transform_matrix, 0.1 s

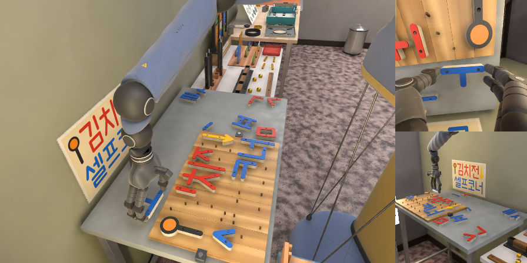R 861 153 63, 1 1 -100, 47 88 2, 96, tips 0 -57 177, 15 60 178, -15 64 178. Base. Camera 685 655 724, 4 -78 -62, -100 0 -5
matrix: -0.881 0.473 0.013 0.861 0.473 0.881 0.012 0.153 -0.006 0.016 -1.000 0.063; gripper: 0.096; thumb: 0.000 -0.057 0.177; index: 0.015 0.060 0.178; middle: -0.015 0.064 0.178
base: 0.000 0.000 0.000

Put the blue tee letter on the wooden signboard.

matrix: -0.881 0.473 0.006 0.820 0.474 0.881 0.012 0.139 0.000 0.013 -1.000 0.076; gripper: 0.081; thumb: 0.000 -0.046 0.176; index: 0.015 0.047 0.178; middle: -0.015 0.065 0.178
base: 0.000 0.000 0.001
